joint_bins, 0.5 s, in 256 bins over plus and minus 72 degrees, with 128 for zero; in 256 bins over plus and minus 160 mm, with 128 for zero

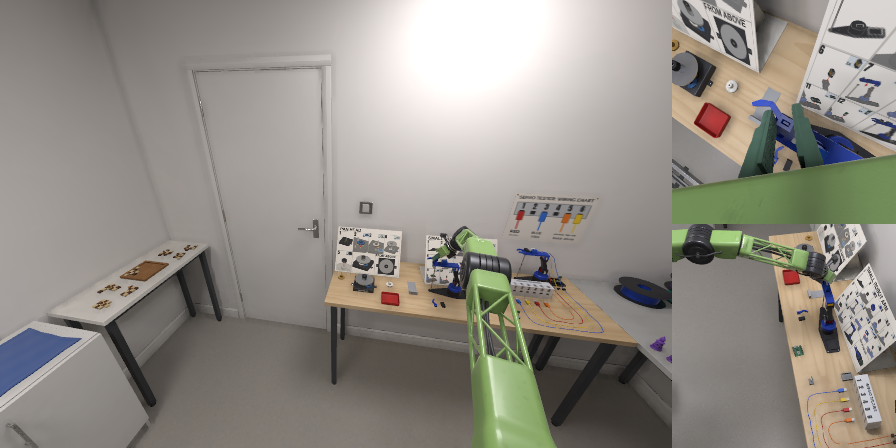R joints 11 77 31 34 55 111, 1275 -130 215, 42 38 -82, 67 -74 0, 21. Torso joints 816. Base. Camera 31 211 970, 89 16 -42, 18 -98 0

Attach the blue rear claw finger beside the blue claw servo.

128 129 128 128 127 127 0 128 128 128 128
